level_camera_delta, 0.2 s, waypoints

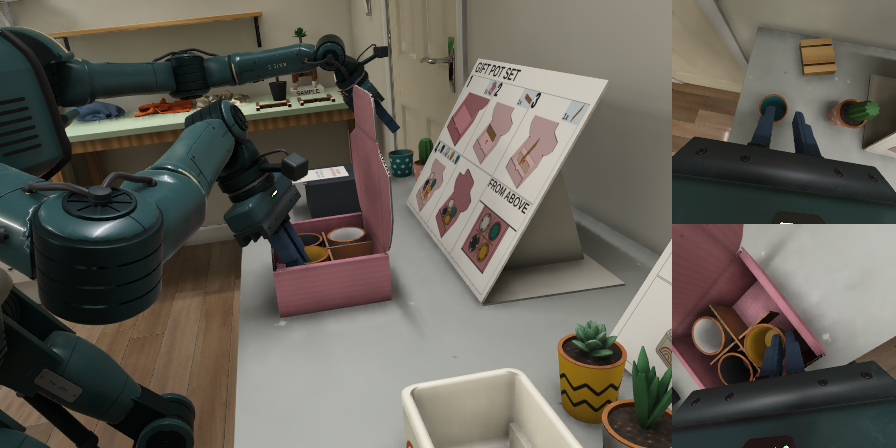R -78 307 679, 38 92 2, -31 14 -94, 6. L 100 235 1234, 57 80 19, 15 13 -98, 26. Base. Camera 363, -3 35 94, 100 10 0

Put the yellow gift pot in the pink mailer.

R500506500500500500494 L500500499499500500500 B500500500
